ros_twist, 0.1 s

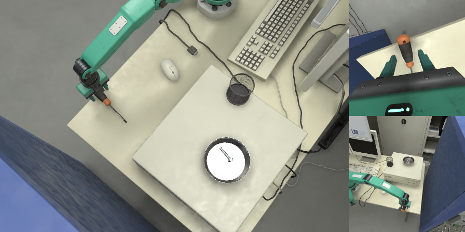R 391 -520 44, 0 0 -100, -62 79 0, 57. Camera 903 -245 1289, -30 1 -96, 10 99 -2

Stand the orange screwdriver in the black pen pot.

twist: {linear: {x: 0.001, y: -0.002, z: -0.064}, angular: {x: 0.00, y: 0.00, z: 0.00}}
gripper: {position: 0.057}
